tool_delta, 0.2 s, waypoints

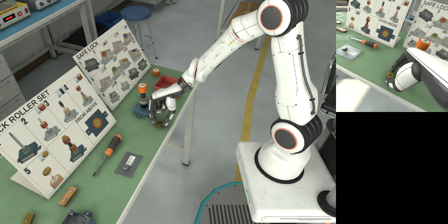R -35 813 797, -12 93 -35, -95 0 31, 11, tips 22 44 176, 22 88 178, 10 64 89, -15 61 79, -31 59 72. Camera 1654, 0 69 73, 100 0 0

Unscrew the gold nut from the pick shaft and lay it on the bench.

R505500488500490501504t500498500i500503500m500500500r500500500l501500500
